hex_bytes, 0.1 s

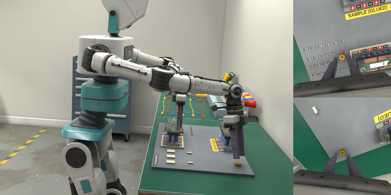R 401 491 1417, 16 98 -13, 61 0 79, 38. L 197 495 1842, 0 100 0, -14 0 -99, 39. Base. Camera 554, 1 19 98, 100 -5 0

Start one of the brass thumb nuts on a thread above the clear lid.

800800800800800800B328037FF86D800800800B1F800800800
